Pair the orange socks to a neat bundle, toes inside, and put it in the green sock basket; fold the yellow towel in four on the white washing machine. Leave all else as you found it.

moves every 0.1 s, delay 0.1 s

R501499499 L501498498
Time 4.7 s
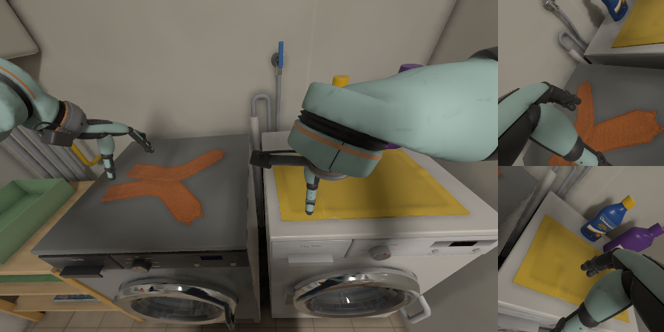C539 R526566310500600500539500592081t513490603i518589604m503590605e584506257 L432558330500600500461500408081t513510603i518411604m503410605e373551269 E524528

B500503501
B501509505
R499498499 B502518510
B503528515
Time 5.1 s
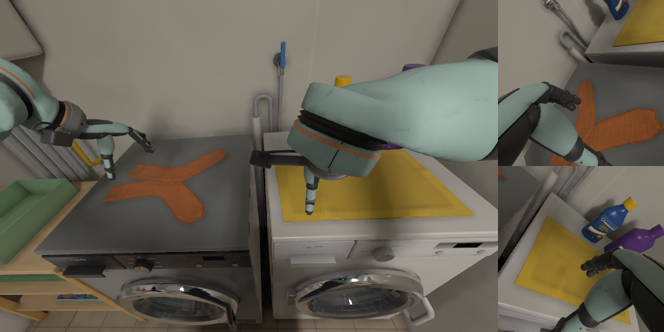C539 R525566310500600500539500592081t513490603i518589604m503590605e583506257 L432557330500600500461500408081t513510603i518411604m503410605e372551270 E524528

B503538519
B504545524
L496500500 B504552527
B505557530
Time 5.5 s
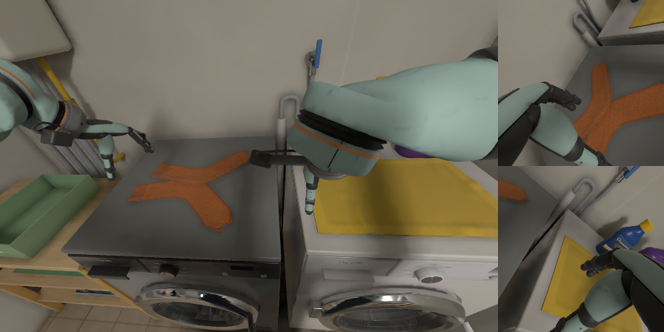C539 R525566310500600500539500592081t513490603i518589604m503590605e586506255 L432558330500600500461500408081t513510603i518411604m503410605e375551269 E524528

B505562533
B505565535
B505567535
B505568535
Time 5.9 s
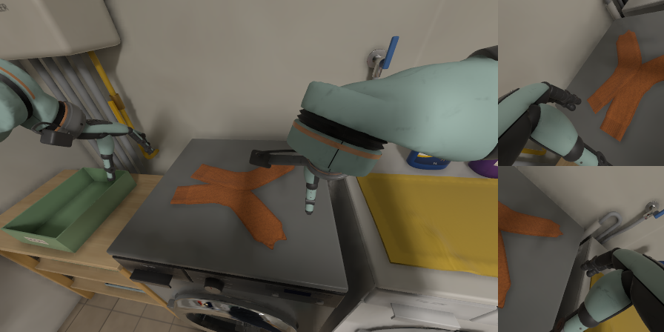C539 R525566310500600500539500592081t513490603i518589604m503590605e587506254 L432558330500600500461500408081t513510603i518411604m503410605e376551268 E524528

B505568536
B505565535
B504561532
B504557530
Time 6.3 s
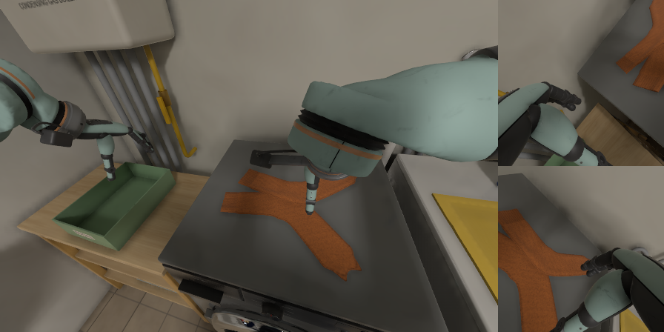C539 R526565310500600500539500592081t513490603i518589604m503590605e584506257 L432558329500600499461500408081t513510603i518411604m503410605e373551268 E524528

B504551527
B504544524
B503537519
B503528515
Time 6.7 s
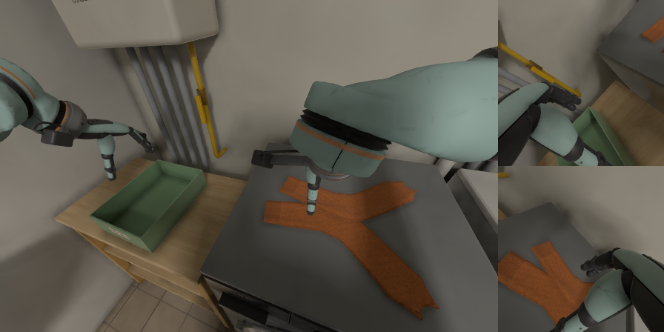C539 R526565310500600500539500592081t513490603i518589604m503590605e587506255 L432558329500600500461500408081t513510603i518411604m503410605e376550268 E524528

B502519510
B501509505
hold
hold
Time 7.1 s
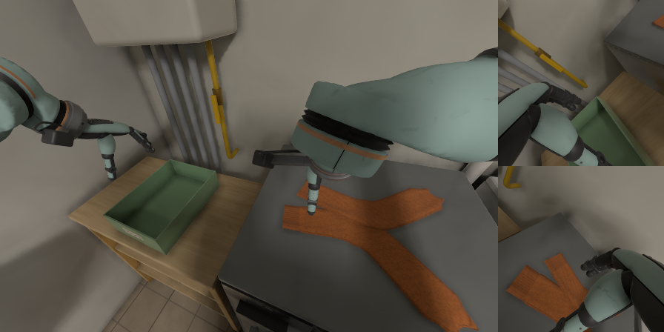C539 R527565310500600500539500592081t513490603i518589604m503590605e585506256 L433558329500600499461500408081t513510603i518411604m503410605e374550268 E524528

hold
hold
R497499500
hold
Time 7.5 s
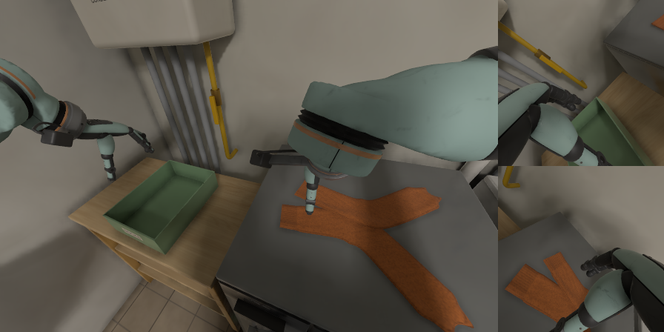C539 R525566310500600500539500592081t513490603i518589604m503590605e583506257 L432558330500600500461500408081t513510603i518411604m503410605e372551269 E524528

hold
hold
hold
hold
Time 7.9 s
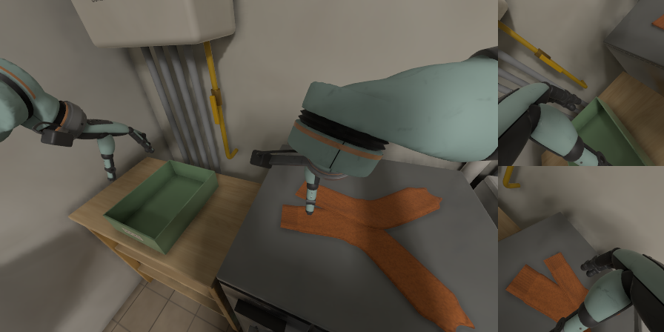C539 R526566310500600500539500592081t513490603i518589604m503590605e583506257 L432558330500600500461500408081t513510603i518411604m503410605e372551269 E524528

hold
R499500498499501502500
R498503495496502504500
R497505493494503507500e502503501
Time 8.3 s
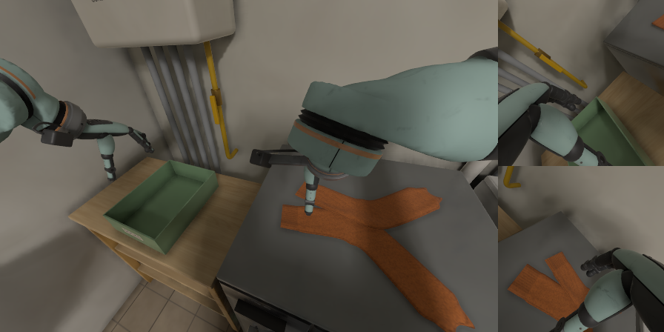C539 R525566310498600498540502592081t513490603i518589604m503590605e584507257 L432558330500600500461500408081t513510603i518411604m503410605e373551269 E524528

R495506492492505511500e502503501
R492507490490507513500e504506502
R489508487487509516500e505508503
R486508486485510519500e507510503
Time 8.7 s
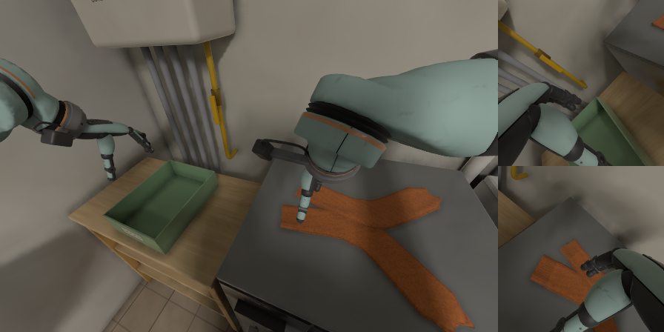C539 R521570306481597485546522586081t513490603i518589604m503590605e585508258 L432558330500600500461500408081t513510603i518411604m503410605e373551269 E524528

R483505486483512522500e508511503
R481502485480515525500e509513503
R478496487478518527500e509512502
R476490489476521529500e510515503
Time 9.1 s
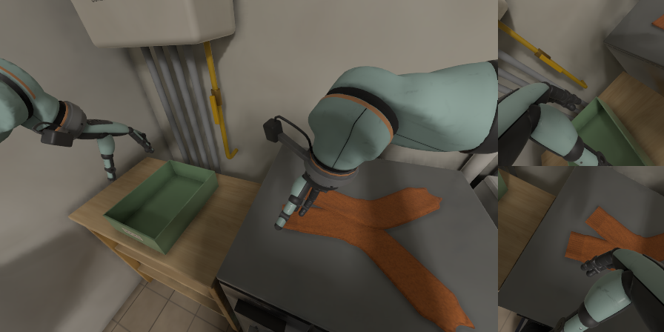C539 R512571299445577468547560565081t513490603i518589604m503590605e588512259 L432558330500600500461500408081t513510603i518411604m503410605e373551269 E524528

R476483494474524531500e510516503
R477476500472526533500e511517502
R480469508469528534500e512519501
R486463518467531535500e513520501
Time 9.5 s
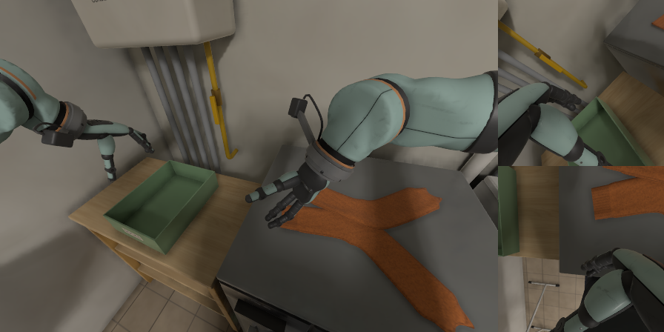C539 R500562299408529475525595517081t513490603i518589604m503590605e593519260 L432558330500600500461500408081t513510603i518411604m503410605e373551269 E524528

R495461528464533535500e513522501
R505460537461534536500e513520499
R516464546459534536500e513523499
R528469554457534536500e512523499
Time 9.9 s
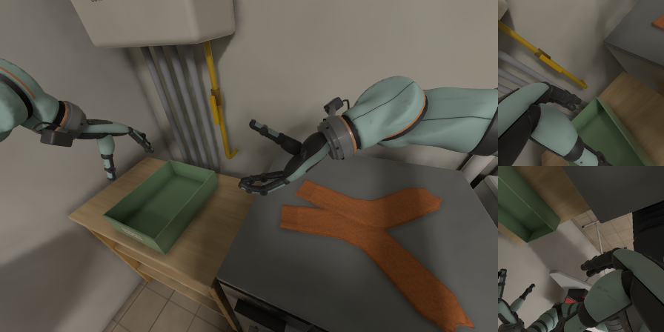C539 R499543314406476524469588463081t513490603i518589604m503590605e598526259 L432558330500600500461500408081t513510603i518411604m503410605e372551269 E524528

R540478558454534537500e512521497
R551489559452533537500e512521496
R560502556452531537500e512524496
R566515552452530538500e512524495
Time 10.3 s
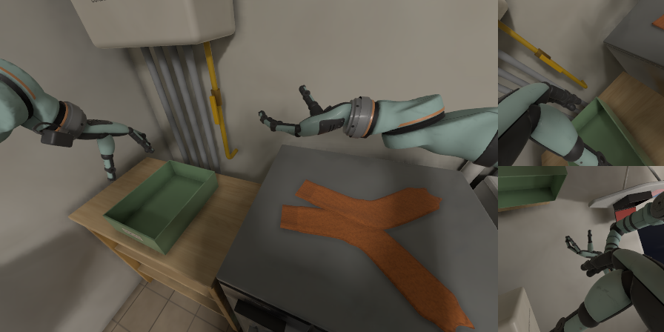C539 R518536342449475582414521453081t513490603i518589604m503590605e603534258 L432558330500600500461500408081t513510603i518411604m503410605e372551269 E524528

R571525547453531537500e510520495
R575534542454531534500e509518494
R579541534456532530500e507515495
R582545524457533525500
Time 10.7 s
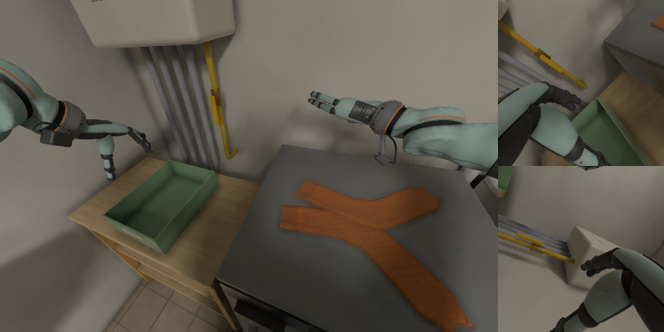C539 R546548361488519597409460497081t513490603i518589604m503590605e608542255 L432558330500600500461500408081t513510603i518411604m503410605e372551268 E524528

R578542512459531519500e503506497
R570536501462527514500e501503499
R559529491466522510500e499500502
R549523483470518508500e499498501
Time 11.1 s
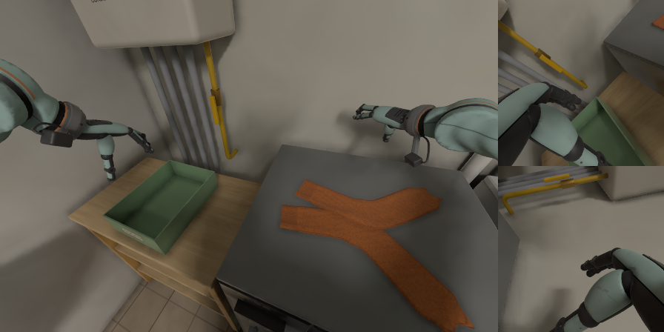C539 R580569368513573567437454562081t513490603i518589604m503590605e610545254 L432558330500600500461500408081t513510603i518411604m503410605e372551269 E524528

R540517479473515507500e498495501
R532513476476511507500e498497502
R526509475479508507500e499500502
R520505476481507506500
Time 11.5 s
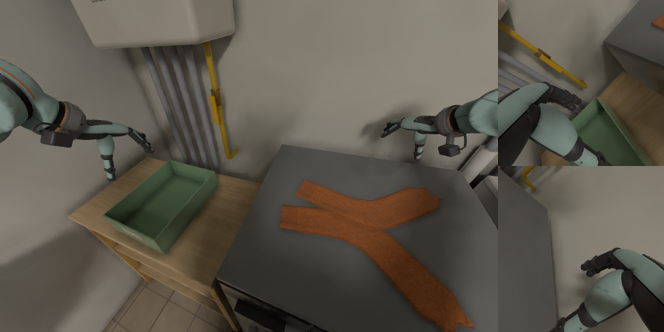C539 R599579357512596524459482590081t513490603i518589604m503590605e610544253 L432558330500600500461500408081t513510603i518411604m503410605e372551269 E524528

R515503479484505505500
R512500481487503505500
R509500483490502505500
R506499487493502503500
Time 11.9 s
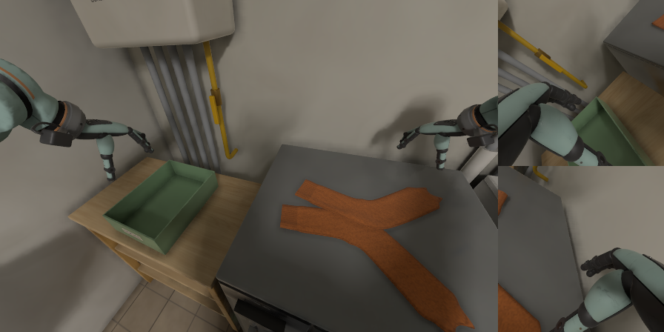C539 R605581348506600503466499594081t513490603i518589604m503590605e610543253 L432558330500600500461500408081t513510603i518411604m503410605e372551268 E524528

R504499491495501502500
R502499494497500501500
hold
hold
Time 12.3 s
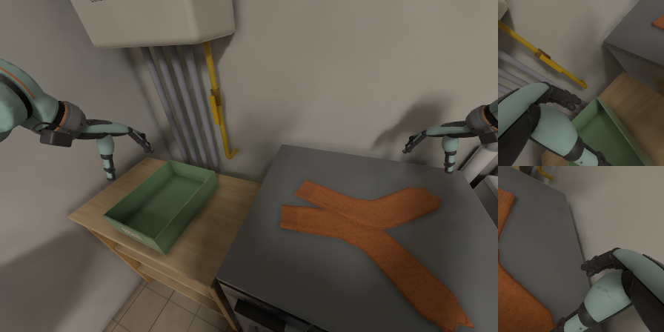C539 R607581344502600495467505594081t513490603i518589604m503590605e610542253 L432558330500600500461500408081t513510603i518411604m503410605e372551269 E524528

hold
hold
R500498498
R500497497
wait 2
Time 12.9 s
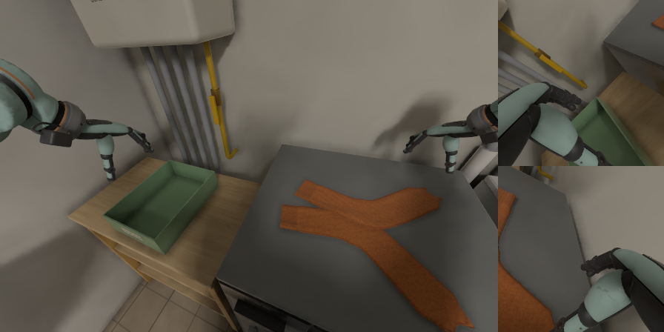C539 R607581344502600495467505594081t513490603i518589604m503590605e610542252 L432558330500600500461500408081t513510603i518411604m503410605e372551268 E524528

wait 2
L500500501500499499500
L499502504499498497500e501506504
L498505508498497494500e501512505
L498508513498496492500e502516508
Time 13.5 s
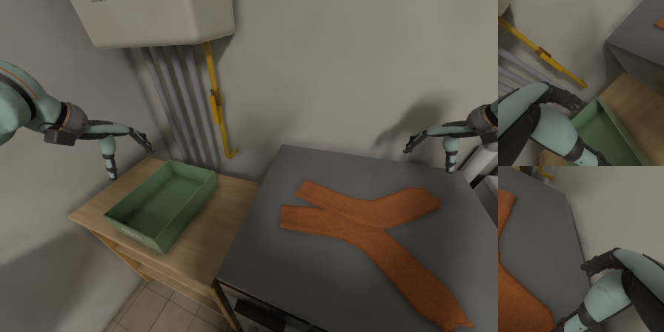C539 R607581344502600495467505594081t513490603i518589604m503590605e610542252 L431559331503600498463500407081t513510603i518411604m503410605e372552269 E524528

Re498502502 L499512517497496490500e505521511
L504516521496496489500e508527516
L510520524495496488500e512527520
L518524527494497487500e517530525
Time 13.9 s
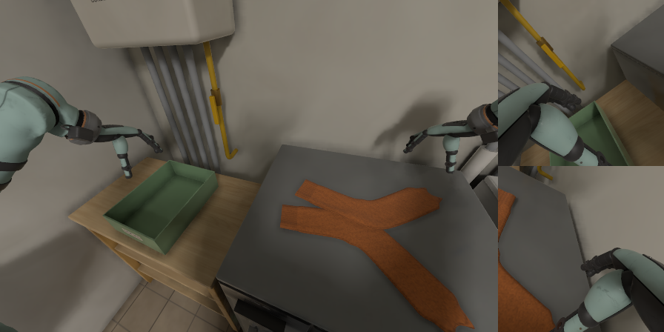C539 R607581344502600495467505594081t513490603i518589604m503590605e610542252 L433566340519598493469500405081t513510603i518411604m503410605e374561274 E524528

L529526529493499488500e522530530
L542528529493501489500e529528536
L555526528493504490500e536525540
L567523525494506492500e544520543
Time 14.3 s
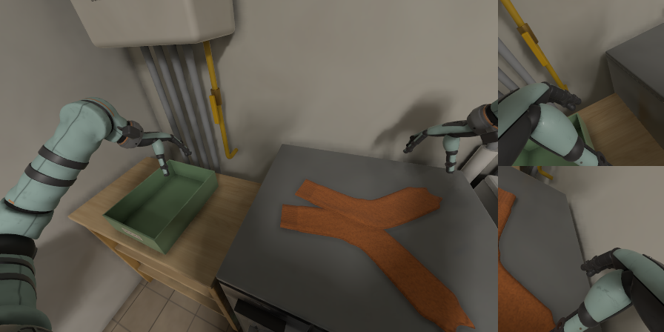C539 R607581344502600495467505594081t513490603i518589604m503590605e610542252 L448578353536592482468494405081t513510603i518411604m503410605e384573286 E524528

L577519519495508496500
L585514512497509500500
L589509506499510503500e559494541
L588503500502511505500e559484537
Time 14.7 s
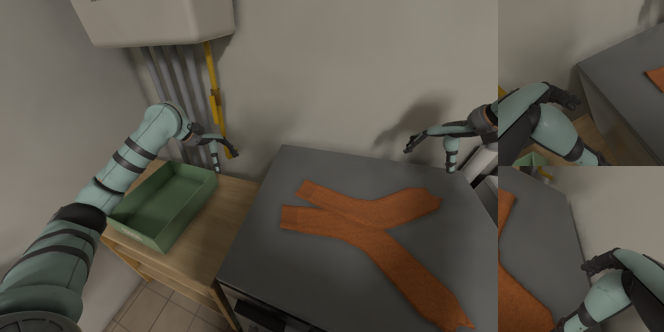C539 R607581344502600495467506594081t513490603i518589604m503590605e610542252 L482586360536588469456487411081t513510603i518411604m503410605e404578305 E524528

L582499495505511508500e558478531
L574496491508510509500e557474525
L565492490510509510500e553470518
L555490490512508511500e549468513
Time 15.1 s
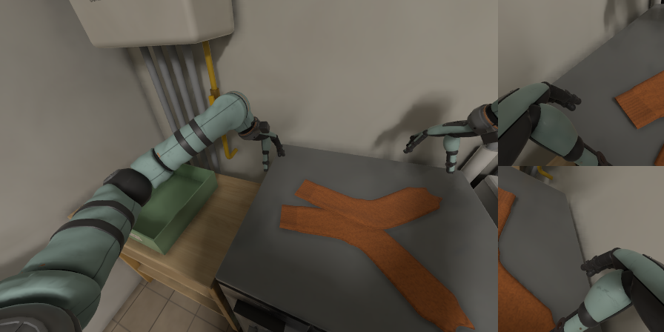C539 R606581344502600495467505594081t513490603i518589604m503590605e610542252 L515587359519594472444486418081t513510603i518411604m503410605e429569319 E524528

L545490492513506510500e542469508
L535489494512505509500e535472503
L526489496511503507500e529477500
L518490497509502505500e522482499
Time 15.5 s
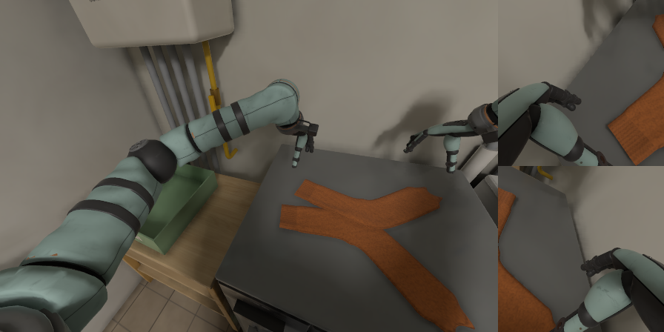C539 R606581344502600495467505594081t513490603i518589604m503590605e610542252 L533583357501599487438491422081t513510603i518411604m503410605e447555323 E524528

L511493498507502504500e515488499
L504495499
L501497499
hold
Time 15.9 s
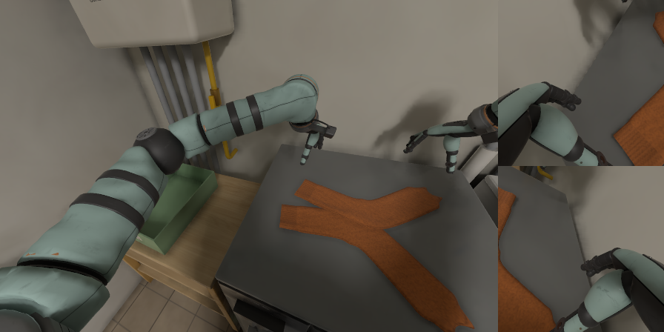C539 R606581344502600495467505594081t513490603i518589604m503590605e610542252 L538581357496600496437494422081t513510603i518411604m503410605e453548323 E524528

hold
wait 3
L498497498
hold
hold
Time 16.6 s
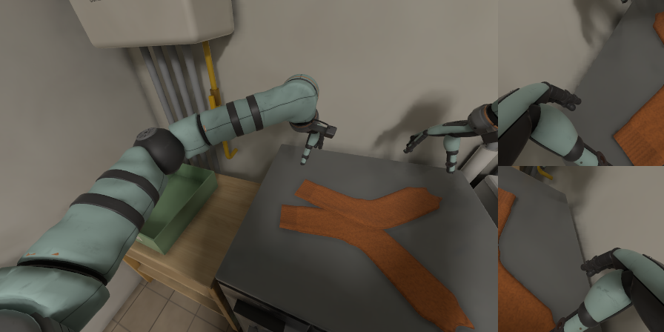C539 R606581344502600495467505594081t513490603i518589604m503590605e610542252 L538581357497600495437494422081t513510603i518411604m503410605e453548322 E524528

R499499498 L499500499m500501500
R499506498t500506501i500494501m500494500 L499506499t500494501i500506501m500506500
R499514499t500511501i500489501m500488500 L499514499t500489501i500511501m500512500
R498522499t500511501i500488501m500488500 L499522499t500488501i500512501m500512500
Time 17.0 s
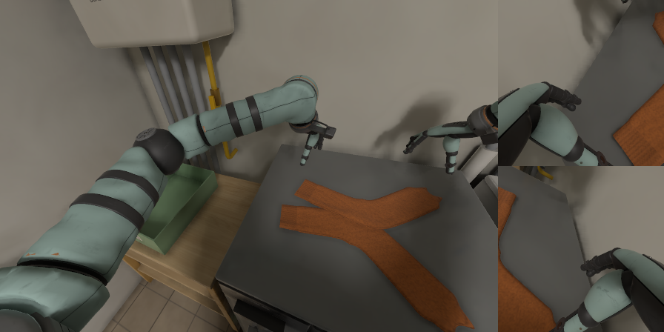C539 R606582344502600495467505594081t513491604i518587605m503588605e610543252 L537582357497600495437494422081t513509604i518413605m503412605e452549323 E524528

R498526499500501500500t500512500i500489500m500488500 L499527499t500488500i500511500m500512500
R498524499t500511500i500489500m500488500 L499524499501500500500t500489500i500511500m500512500
R499517498t500512500i500490500m500488500 L499518499t500488500i500510500m500512500
R499508498t500512500i500489500m500488500 L498509499t500488500i500511500m500511500
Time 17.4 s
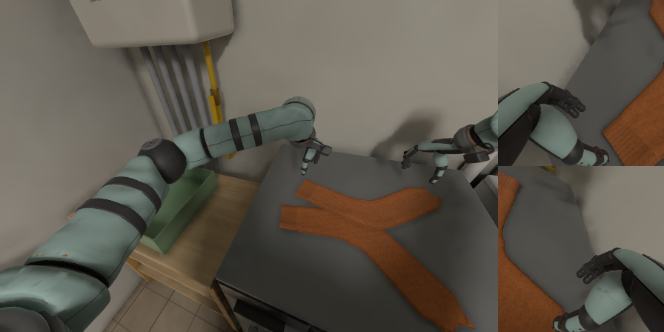C539 R606593344502600495468506595053t513506605i518572606m503572605e611548251 L537593357496600496437495422053t513494605i518428606m504428605e452555322 E524528

R499501498500500500500t500510499i500495499m500497499 Lt500491499i500505499m500503499
Rt500499500i500498500m500499500 L499498499t500501500i500502500m500501500
Rt500501500i500498500m500498500 Lt500498500i500502500m500502500
Rt501510498i500492499m500496499 Lt501488497i500509498m500505499
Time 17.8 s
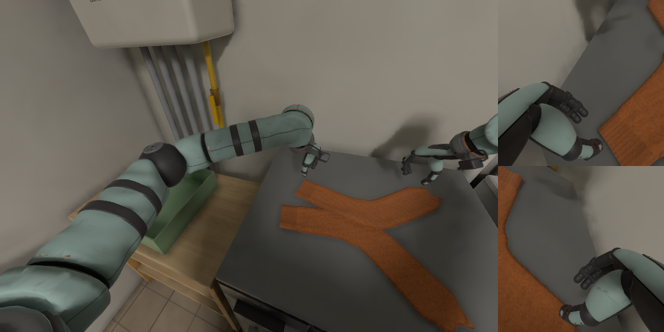C539 R606596344502600495468506595034t513517604i518563605m503564605e611549251 L537596357496600496437495422034t513483604i518437605m504436605e451557322 E524528

Rt502527492i499482495m500491497 Lt500499500i500502500m500502500
Rt500502500i500498500m500499500 Lt500492498i500506499m500503499
R498498499t499491502i500506501 Lt499504501i500497501m500500501
hold
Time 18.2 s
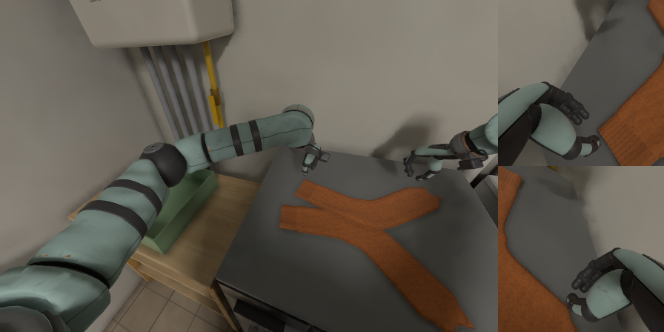C539 R606596344502600495468506594010t514531601i517551603m503558603e611549251 L537596357496600496437495422026t513479604i518442605m504440605e451557322 E524528

hold
hold
hold
R502504500 L502504500500499500500
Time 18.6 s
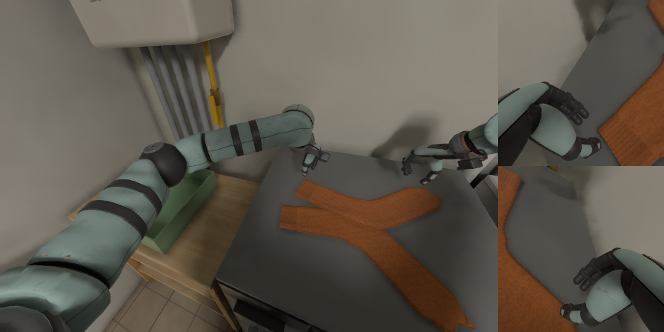C539 R606596344502600495468506594029t512518604i517560605m503560605e611549251 L537596357496600496437495422029t512481604i518440605m504440605e451557322 E524528

R506511503500499500500 L506511502
R509517505500498500500 L509517503500499500500
R509520505 L509520503500499500500
R506519503 L506519501
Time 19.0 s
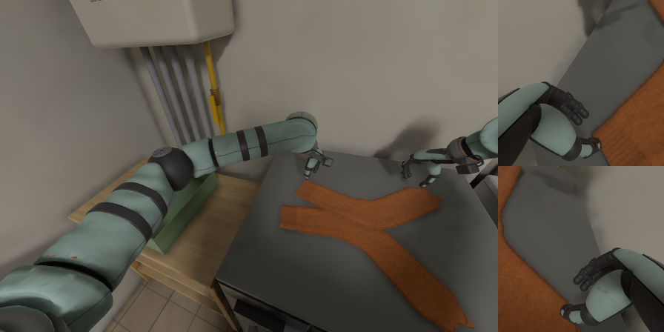C539 R609600346502600495466506594030t512518604i517560605m503560605e609553254 L540600358496600496438495422029t512481604i518440605m504440605e455559322 E524528

R502517501 L502517500
R500515499 L500515499500500499500
R498513498 L499513499
R499507498 L499507499
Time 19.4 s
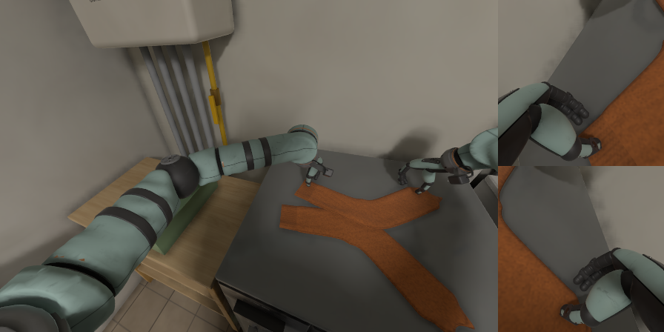C539 R611609347502600495466506594030t512518604i517560605m503560605e606558256 L542609359497600495439494421029t512481604i518440605m504440605e457564321 E524528

R499501498
R499501498i500501501
Rm500501501
Ri501501501 Lm500499500
hold
R499502498t500505500i500496500m500495500 L500500499t500495500i500505500m500505500
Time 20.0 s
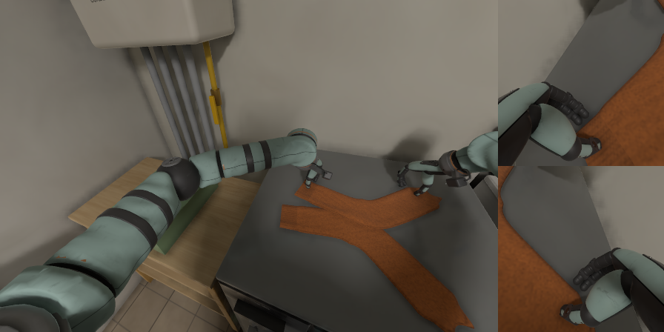C539 R611611347502600495466505594030t512518604i518560605m504561605e606559257 L542611359497600496438495421029t512481604i518440605m504440605e457565321 E524528

R499502497i500495500 L499500498
R500502495t500505500i500495500m500495500 L498500497i500505500m500505500
R501502494501499501500t500504500i500494500m500495500 L497500496502500499500t500496500i500506500m500505500
R501502493502499501500t500504500i500494500m500495500 L497500496i500506500m500505500
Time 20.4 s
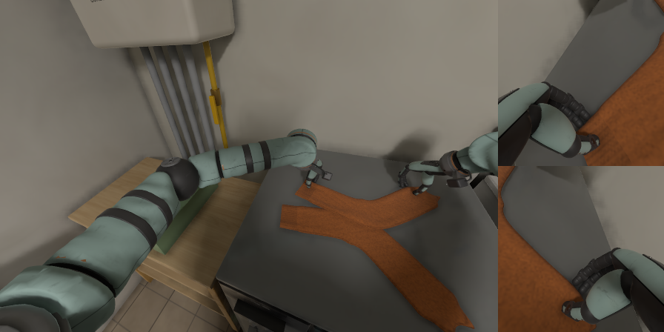C539 R611611347501600496466505594022t512522604i518558606m504556605e606559256 L542611358497600496438495421021t512477604i518443606m504444605e457565321 E524528

R501502494t500504500i500493500m500495500 L497499496t500497500i500506500m500505500
R501502495t500503500i500493499m500495500 L497499497t500497501i500507500m500506500
R501502495498500499500t500503500i500492499m500495500 L498500497t500497501i500507500m500506500
R501502494t500504500i500493499m500495500 L498500497499500501500t500496500i500507499m500506499
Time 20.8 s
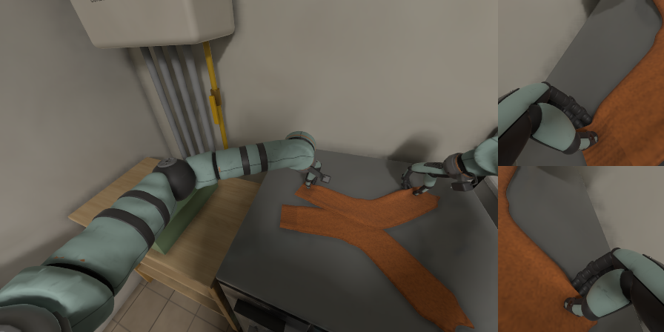C539 R611611346500600498465502594010t512528604i518552606m504549605e609560254 L541611357498600497438497421009t513472605i518451606m504451606e455566321 E524528

R501501495498500499500i500494500m500495500 L498500497t500495500i500507499m500506500
R501501495498500499500t500502501i500495500m500495500 L498500498498500501500t500495500i500506499m500505500
R500501496498500499500t500503501i500494500m500494500 L498500498t500495500i500506499m500505500
R500498495498500499500t500504500i500493498m500494499e499495502 L498496497499499501500t501494500i500506498m500506499
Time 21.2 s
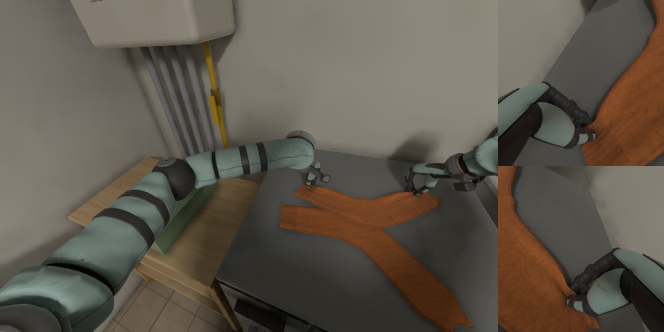C539 R612611344501600495466505594001t512531605i518546606m504544606e609559253 L540611356497600495438494421000t512469605i518456606m504457606e454565321 E524528

R499491494499501499500t500506500i500493498 L498489496t501491497i499507498m500505498
R498481492t501506498i499496498m500497498 L499480495t502483494i498511496m501507496
R496472490501502500500t502514495i499493497m500495497 L500473492501499500500t502478491i497514494m501509495
R495469490t502520492i498489495m501492496 L499469493
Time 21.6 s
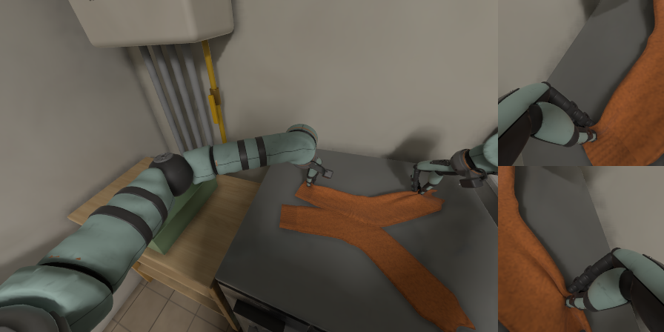C539 R611606341502600494467506594000t512531606i518543605m503542606e611555250 L539606354496600495439494421000t512469606i518458605m504458607e453563321 E524528

R496468493501501500500t503521492i498487495 L500468495501499499500i497513494
R497468497501502500500 L501468500501499499500i495510496
R498465502501504500500 L501466506501499500500
R498465506501504500500 L502465511502498500500i497511495
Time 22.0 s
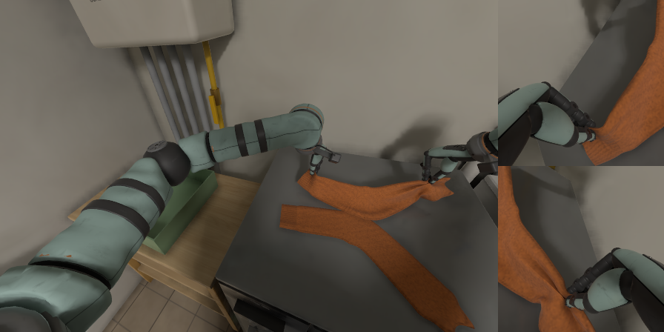C539 R610592340502600496470504595000t512531605i518541605m504541606e615548247 L540592354497600496441495420000t511468605i518460605m504458607e454556322 E524528

R499466509502504500500 L503465514502498499500
R499470510502503500500 L503470514502498499500
R499476508502503499500 L502477511
R499485504 L501486506i495508496
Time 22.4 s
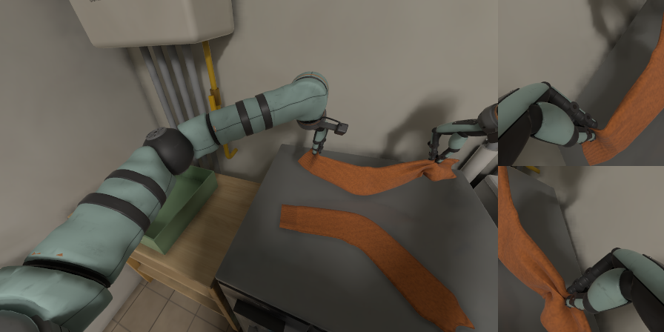C539 R610579344502600498475502597000t512531605i518541605m504541606e612542250 L542579360498600499443498418000t511468605i521462604m504458607e458548322 E524528

R499493501 L500493501
hold
hold
hold
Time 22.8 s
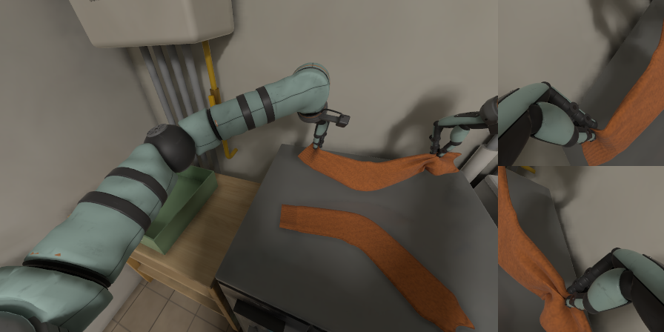C539 R610576345503600499476502597000t512531605i518541605m504541606e611540251 L542576361498600499443498418000t511468605i521462604m504458607e459547322 E524528

hold
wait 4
B498502497
B491510486
B481522469
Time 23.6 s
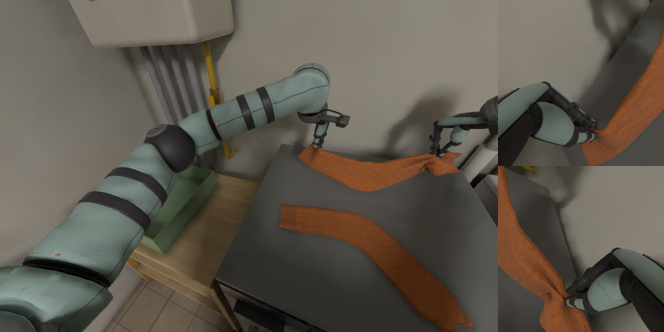C539 R610576345503600499476502597000t512531605i518541605m504541606e610540250 L542576361498600499443498418000t511468605i521462604m504458607e459547321 E524528

L494496497 B473532456
B470536451
R495496497500500500500 B472534455
B479525466
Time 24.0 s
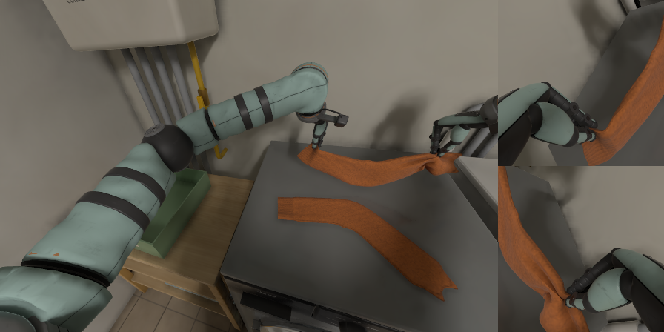C539 R610576345503600499476501597000t512531605i518541605m504541606e611540250 L541576361498600499443498418000t511468605i521462604m504458607e458547322 E524528

B489512483
L506503504500500500500
L506501501
hold
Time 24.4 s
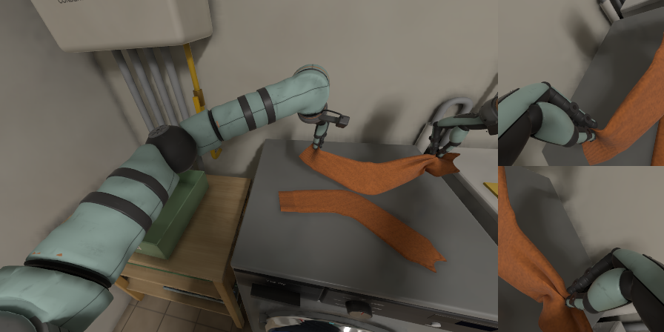C539 R611576346502600499477502597000t512531605i518541605m504541606e611541252 L543577362499600499443499418000t511468605i521462604m504458607e461547322 E524528

hold
hold
hold
hold
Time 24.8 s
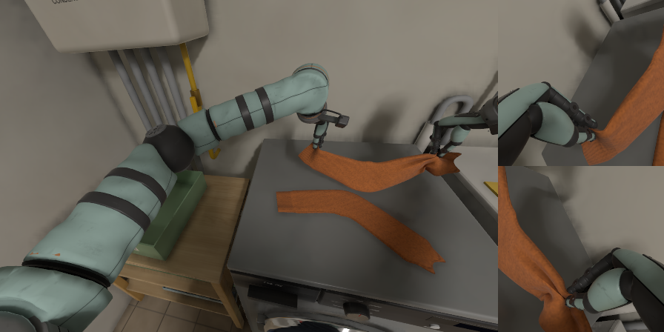C539 R611576345502600499476502597000t512531605i518541605m504541606e611540251 L542576361499600500443499418000t511468605i521462604m504458607e458547322 E524528

R500500500
hold
hold
hold
